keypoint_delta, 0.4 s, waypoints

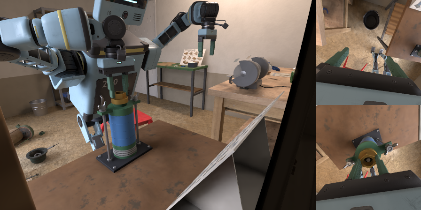R -140 169 598, 0 100 -1, -79 -1 -62, 40. L 256 73 979, 0 100 0, -68 0 -73, 110. Base. Camera 422, -1 34 94, 100 2 0

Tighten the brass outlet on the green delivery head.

R500499499508501507492501495 L500500500 B500500500
